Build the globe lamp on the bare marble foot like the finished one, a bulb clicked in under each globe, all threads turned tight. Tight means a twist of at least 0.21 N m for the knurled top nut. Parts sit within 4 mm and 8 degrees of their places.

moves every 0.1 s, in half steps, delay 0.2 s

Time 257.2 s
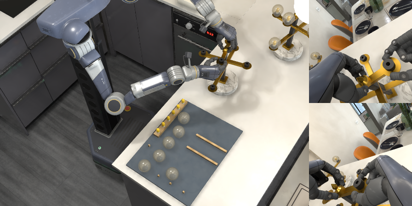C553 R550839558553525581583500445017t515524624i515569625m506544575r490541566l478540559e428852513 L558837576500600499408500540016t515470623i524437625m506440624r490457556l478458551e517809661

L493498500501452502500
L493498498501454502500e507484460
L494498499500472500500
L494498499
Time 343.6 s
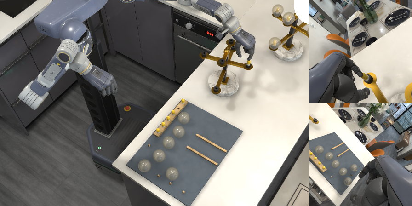C553 R430800489500600500594500466024t515520625i515574626m506544575r490540566l479540559e354805491 L579842565506600496416507553016t515475625i515432626m506456574r490460566l479461559e518815647

L502490503
L493452498i500493500
L472416494i500500499e505450491
L436412489i500506499e505452496
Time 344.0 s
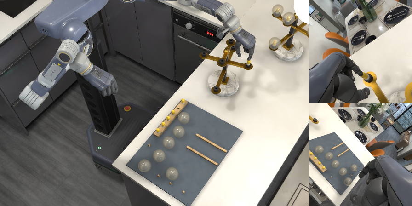C553 R431800489500600500594500465024t515520625i515574626m506544575r490540566l479540559e354805491 L578841566503600499416503553019t515475625i515426627m506456574r490460566l479461559e518813646

L409430484i500507499
L398468475i500505499
L398504470
L400524468
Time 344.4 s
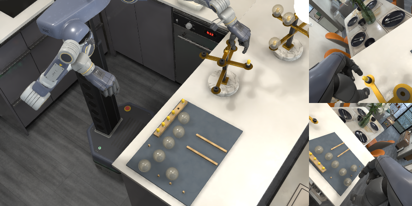C553 R431800489500600500594500465024t515520625i515574626m506544575r490540566l479540559e354805492 L564824562502600499415502553017t515475625i515430626m506456574r490460566l479461559e519805645

L400530468500500503500e498516484
L406544474e497522482
L414562480e495534486
L425578485e492546486
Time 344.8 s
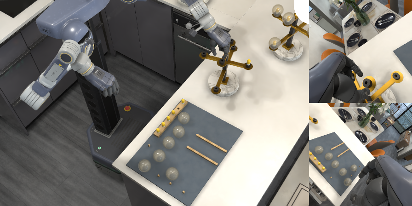C553 R432800488499600500594501466024t515520625i515574626m506544575r490540566l479540559e354805492 L543829555501600499415501553016t515475625i515431626m506456574r490460566l479461559e518809642

L435588484e490548487
L438594482e488548484
L439592484e485548484
L437592483e483550481
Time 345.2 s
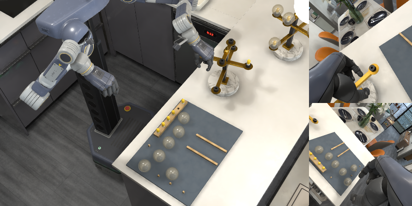C553 R431800488500600500594500465024t515520625i515574626m506544575r490540566l479540559e354805492 L528844551501600499415501553016t515475625i515431626m506456574r490460566l479461559e517816641

L437590483e481548479
L438588485e479546479
L445584487e477542477
L460574493e482534486
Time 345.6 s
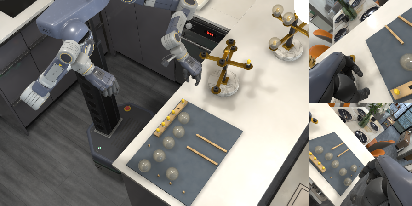C553 R432800488500600500594500466024t515520625i515574626m506544575r490540566l479540559e354805492 L515865547501600500415501553016t515475625i515431626m506456574r490460566l479461559e513827637

L478556497
L490530500
L497510502
hold
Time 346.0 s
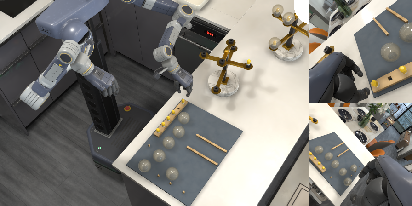C553 R432800488500600500594500465024t515520625i515574626m506544575r490540566l479540559e354805492 L506881544501600500415501553016t515475625i515431626m506456574r490460566l479461559e509835634

hold
hold
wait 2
L501498502
hold
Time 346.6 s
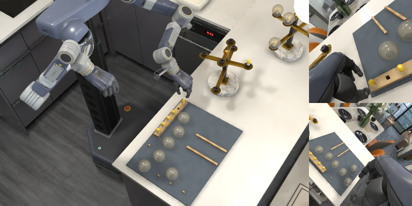C553 R432800488500600500594500466024t515520625i515574626m506544575r490540566l479540559e354805492 L506882544501600499415501553016t515475625i515431626m506456574r490460566l479461559e509835634

L500500503
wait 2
L499514498
L496530495501500502500
L496538495
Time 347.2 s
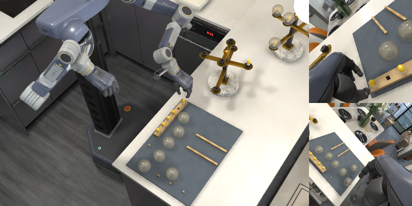C553 R432800488500600500594500466024t515520625i515574626m506544575r490540566l479540559e354805492 L506882544501600499415501553016t515475625i515431626m506456574r490460566l479461559e509835634

L496536498
L497528500
L498518501
L500508503e500498497
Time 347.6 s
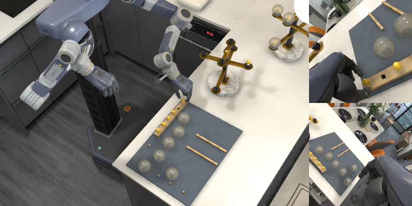C553 R432800488500600500594500466024t515520625i515574626m506544575r490540566l479540559e354805492 L505889543500600500415500553016t515475625i515431626m506456574r490460566l479461559e507839633

L500502503
hold
Lt500495500i500505500
Lt500494500i500506500
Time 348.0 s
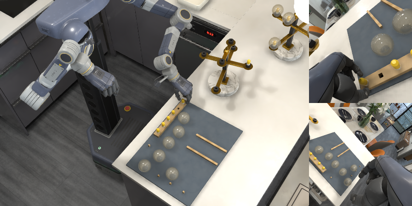C553 R432800488500600500594500466024t515520625i515574626m506544575r490540566l479540559e354805492 L505892543500600500415500553016t515475625i515431626m506456574r490460566l479461559e507839633

Lt500494500i500506500
Lt499494500i500506500
Lt500495500i501506500
Lt500494500i501506500
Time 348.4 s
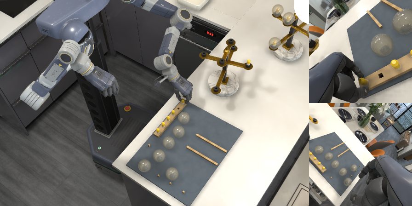C553 R432800488500600500594500466024t515520625i515574626m506544575r490540566l479540559e354805492 L505892543500600500415500553008t515469625i515437626m506456574r490460566l479461559e507839633

Lt501494498i501506498
L500500503500498500500t501489496i501511496m500500497r500500498l500499498
Lt502485494i502515494r500500497l501500497
Lm500500497r500500497l501499497
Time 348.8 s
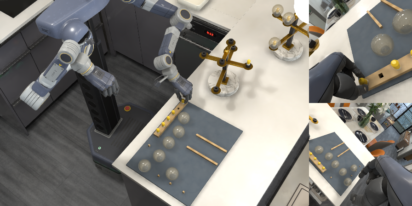C553 R432800488500600500594500466024t515520625i515574626m506544575r490540566l479540559e354805492 L505892543500600500415500553004t515467625i516440626m506456574r490460566l479461559e507839633

Lm500500497r500500497l501499498
L498498504m500500497r500500497l501499498
Lm500500497r500500497l500500498
hold
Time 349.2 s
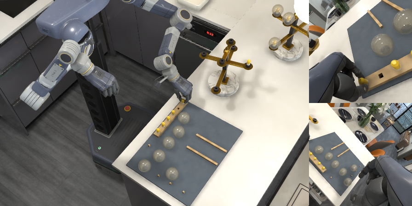C553 R432800488500600500594500466024t515520625i515574626m506544575r490540566l479540559e354805492 L505892543500600500415500553003t515466624i516441626m506456570r490460562l479460556e507839633

Lm500500497r500499497l500500498
hold
Lm500500497r500499498l500499498
L498482501
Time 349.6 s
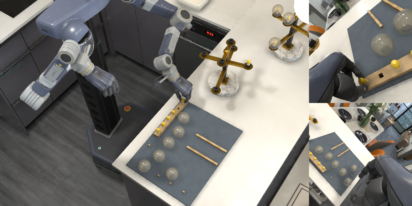C553 R432800488500600500594500466024t515520625i515574626m506544575r490540566l479540559e354805492 L505892543500600500415500553003t515466624i516441626m506456567r490459559l479460553e507839633

L498454501m500499498r499499499l500499499
L502430509e517470499
L510414520e523462510
L523412533m500500499r500499499e524464525
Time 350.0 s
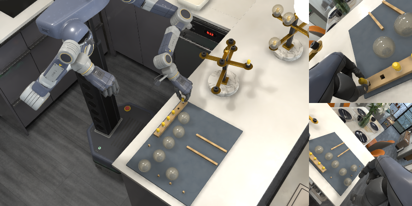C553 R432800488500600500594500466024t515520625i515574626m506544575r490540566l479540559e354805492 L505888543500600500415500553003t515466624i516441626m506455564r490458557l478459551e507838632

L535418549e523468543
L542424561e520470555
L544426564e516470561
L544428564500502500500e512470559
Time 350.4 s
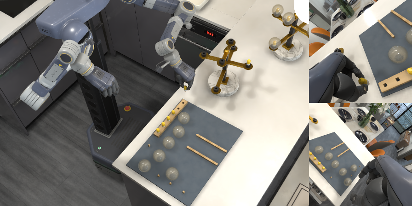C553 R432800488500600500594500466024t515520625i515574626m506544575r490540566l479540559e354805492 L510870549500600500415500553003t515466624i516441626m506455563r490457556l478459551e512830638

L543428563e510468555
L543428563e507468555
L545426561e505468552
L546428563e501470550
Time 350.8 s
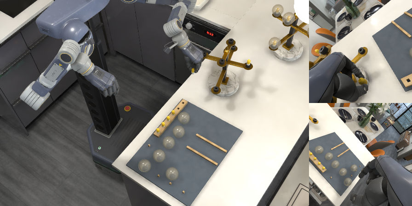C553 R432800489500600500594500466024t515520625i515574626m506544575r490540566l479540559e354805492 L520854562500600500415500553003t515466624i516441626m506455563r490457556l478459551e515824651

L544434564e498472550
L540450558
L533472550
L524488535
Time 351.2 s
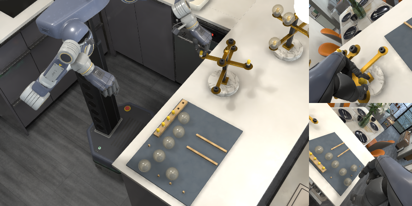C553 R432800488500600500594500466024t515520625i515574626m506544575r490540566l479540559e354805492 L530838575500600500415500553003t515466624i516441626m506455563r490457556l478459551e516817663

L511496517
hold
hold
hold
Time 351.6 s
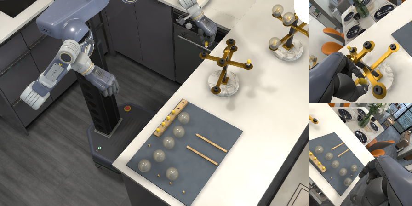C553 R432800489500600500594500466024t515520625i515574626m506544575r490540566l479540559e354805492 L536834583500600500415500553003t515466624i516441626m506455563r490457556l478459551e514817668

hold
L497500502
L497502502
hold
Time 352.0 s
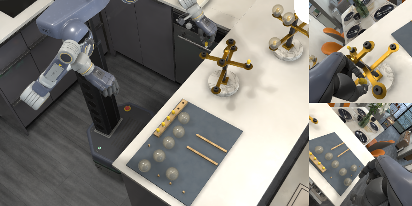C553 R432800488500600500594500466024t515520625i515574626m506544575r490540566l479540559e354805492 L536835582500600500415500553003t515466624i516441626m506455563r490457556l478459551e514817668

hold
hold
L489518506
L485536509499500498500
L486540508
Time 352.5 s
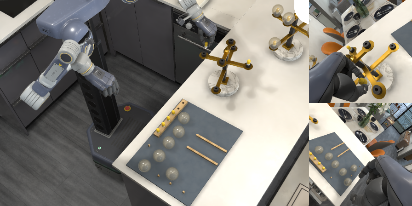C553 R432800488500600500594500466024t515520625i515574626m506544575r490540566l479540559e354805492 L535835582500600500415500553003t515466624i516441626m506455563r490457556l478459551e514817668

L490534507e489520516
L495524504499500498500e493510510
L498514501
L500510503
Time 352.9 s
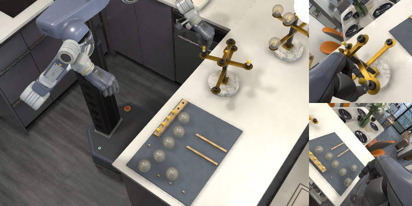C553 R432800489500600500594500466024t515520625i515574626m506544575r490540566l479540559e354805492 L533843584501600499415501553003t515466624i516441626m506455563r490457556l478459551e512822671

L500508503
hold
hold
hold
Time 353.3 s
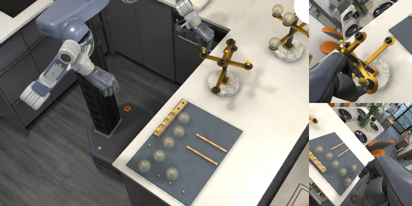C553 R432800488500600500594500466024t515520625i515574626m506544575r490540566l479540559e354805492 L533846584501600499415501553003t515466624i516441626m506455563r490457556l478459551e511824672

L497504502498498501500
L497508502t502489497i502510497
Lt501496499i501504499
Lt500501500i500499500
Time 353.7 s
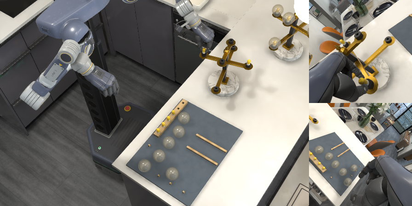C553 R432800489500600500594500466024t515520625i515574626m506544575r490540566l479540559e354805492 L533846584501600499415501553003t515466624i516441626m506455563r490457556l478459551e511824672

Lt500502500i499498500
Lt500503500i499497500
Lt500504500i499497500
Lt500506500i500494499m500501505r500500503l500500503
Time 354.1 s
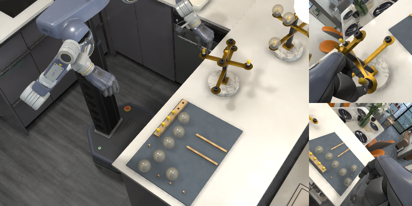C553 R432800489500600500594500466024t515520625i515574626m506544575r490540566l479540559e354805492 L533847584501600498415501553006t515468624i516438626m506455563r490457556l478459551e511825672

Lm500501504r500501504l500501503
Lm500501507r500502507l501502506
Lm500500504
Lm500499504r500499503l500500503
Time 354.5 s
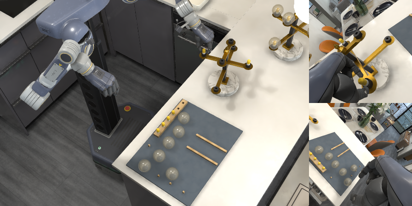C553 R432800489500600500594500466024t515520625i515574626m506544575r490540566l479540559e354805492 L533847584501600498415501553014t515473624i515433625m506456566r490458559l478459553e511825672

Lm500500502r500500502l500500502
L498496504m500500502
L498482504m500500502
L497468502m500500502r500501501l501500501
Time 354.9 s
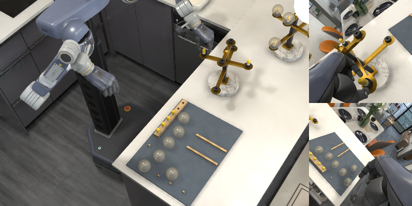C553 R432800488500600500594500466024t515520625i515574626m506544575r490540566l479540559e354805492 L533847584501600498415501553015t515474624i515431625m507456572r490459565l478461559e511825672

L490466507
L484476512m500500501
L478488514
L478500514
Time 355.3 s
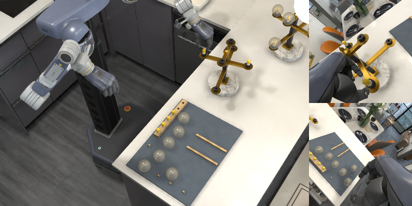C553 R432800488500600500594500466024t515520625i515574626m506544575r490540566l479540559e354805492 L532841584501600498415501553015t515474624i515431625m507456573r490460566l479461560e512822672

L487502510
hold
hold
hold
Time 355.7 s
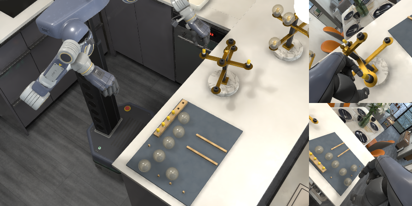C553 R432800489500600500594500466024t515520625i515574626m506544575r490540566l479540559e354805492 L528841586501600498415502553015t515474624i515431625m507456574r490460566l479461560e511822673

hold
L497502502
L498508504
L498512504
L498516504
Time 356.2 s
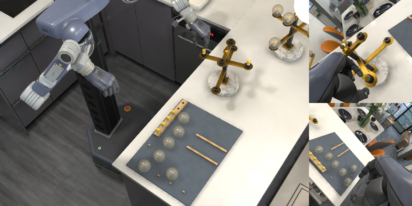C553 R432800488500600500594500466024t515520625i515574626m506544575r490540566l479540559e354805492 L528841586501600498415501553015t515474624i515431625m507456574r490460566l479461560e511823673

L498522504i499500501
L500526503
L499530506
L498532504i500498501
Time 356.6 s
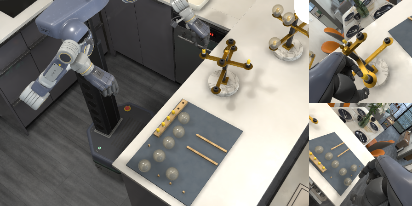C553 R431800489500600500594500465024t515520625i515574626m506544575r490540566l479540559e354805492 L528842586502600497415504553015t515474624i515433624m507456574r490460566l479461560e510824674

L496536505i500497502
hold
L496536505i500496502
Li500496502
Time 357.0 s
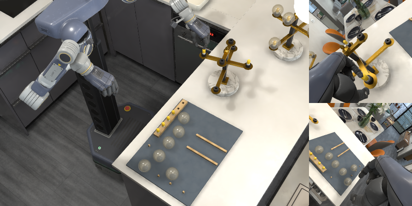C553 R431800489500600500594500466024t515520625i515574626m506544575r490540566l479540559e354805491 L529842586504600496415506552014t515474624i515434624m507456574r490460566l479461560e510825674

hold
Li500495502
hold
L498522504
L498492504i500494502
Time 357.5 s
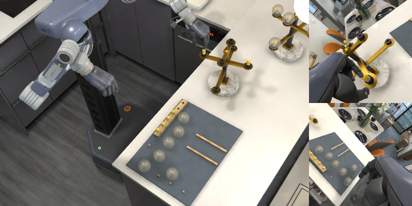C553 R431800489500600500594500466024t515520625i515574626m506544575r490540566l479540559e354805491 L529842586505600495415507552014t515474624i515433625m507456574r490460566l479461560e510825674

L498464494
L497440480i500499500e528450464
L487456457i500503499e528454451
L479502433
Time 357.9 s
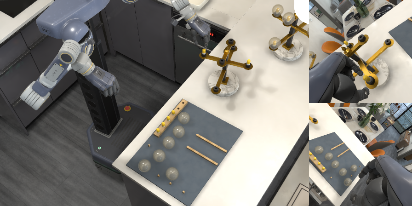C553 R432800488499600500594501465024t515520625i515574626m506544575r490540566l479540559e354805491 L529837585501600498415502553017t515474624i515428627m507456574r490460566l479461560e512822672

L477538417i500502499
L479554413
L481556413
L481556416500502500500e500512427
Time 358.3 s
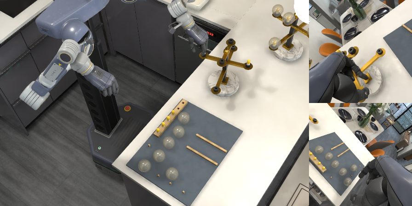C553 R431800489500600500594500465024t515520625i515574626m506544575r490540566l479540559e354805492 L524839570500600499415501553016t515474624i515431626m507456574r490460566l479461560e516817658

L479556417e495508425
L479554417e490512425
L479554417500500500500e485514421
L479556417e480514422
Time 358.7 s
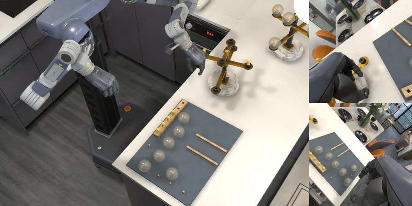C553 R432800488500600500594500466024t515520625i515574626m506544575r490540566l479540559e354805492 L520851551500600500415500553016t515474624i515431625m507456574r490460566l479461560e516820642

L481556416e477510424
L481554416
L481548426
L484540439
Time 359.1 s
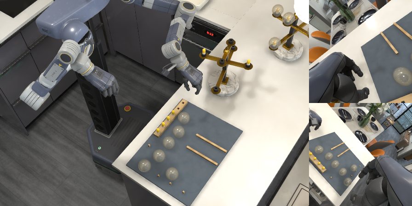C553 R432800488500600500594500465024t515520625i515574626m506544575r490540566l479540559e354805492 L516864532500600500415500553016t515474624i515431625m507456574r490460566l479461560e512823625

L491526459
L495510484
hold
hold
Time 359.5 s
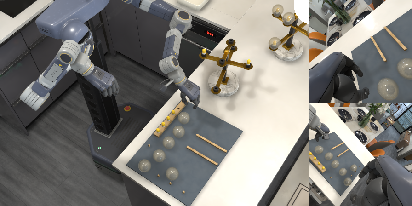C553 R431800488500600500594500465024t515520625i515574626m506544575r490540566l479540559e354805492 L513872520500600500415500553016t515474624i515431625m507456574r490460566l479461560e506825613

L501498504500500500500
hold
hold
hold
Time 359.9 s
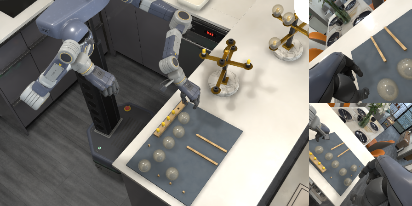C553 R432800489500600500594500466024t515520625i515574626m506544575r490540566l479540559e354805492 L513872520500600500415500553016t515474624i515431625m507456574r490460566l479461560e505825612

hold
L501498504
hold
hold
hold
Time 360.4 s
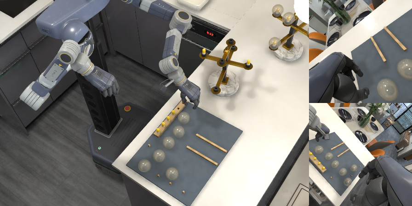C553 R432800488500600500594500465024t515520625i515574626m506544575r490540566l479540559e354805492 L513871520500600500415500553016t515474624i515431625m507456574r490460566l479461560e505825612

B497498500
B487491500
B473482501
B463475501
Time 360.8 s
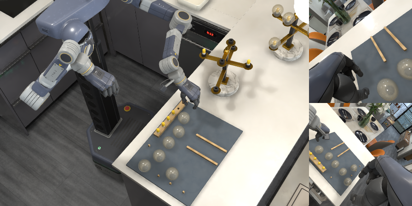C553 R431800488499600500594501466024t515520625i515574626m506544575r490540566l479540559e354805492 L513872520500600500415500553016t515474624i515431625m507456574r490460566l479461560e505825612

B460472500
B462474500
B471480500
B485490501
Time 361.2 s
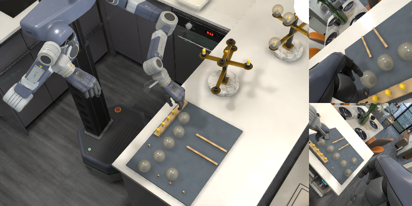C553 R410800487500600500594500466024t515520625i515574626m506544575r490540566l479540559e337805490 L492871518501600500415501553016t515474624i515431625m507456574r490460566l479461560e488825611

hold
hold
hold
hold
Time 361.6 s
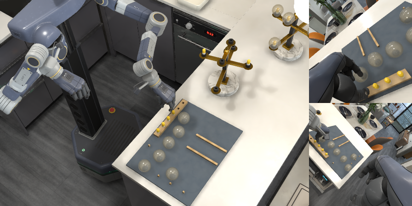C553 R404800486500600500594500466024t515520625i515574626m506544575r490540566l479540559e328804488 L486871518500600500415500553016t515474624i515431625m507456574r490460566l479461560e478825610

hold
hold
hold
hold
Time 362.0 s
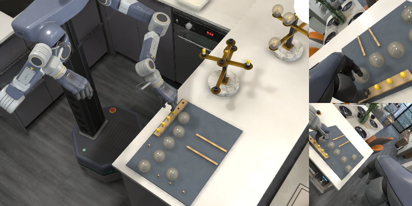C553 R405800486500600500594500466024t515520625i515574626m506544575r490540566l479540559e328805489 L486871517500600500415500553016t515474624i515431625m507456574r490460566l479461560e479825610

hold
L501502504
L494518502
L493536500
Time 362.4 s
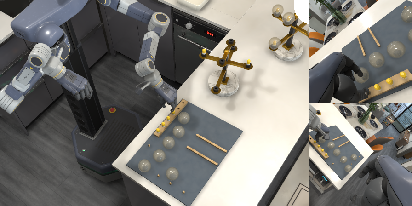C553 R406800486499600500594501466024t515520625i515574626m506544575r490540566l479540559e328805489 L487872518500600500415500553016t515474624i515431625m507456574r490460566l479461560e479825610

L496542501
L498536504
L499522506
hold
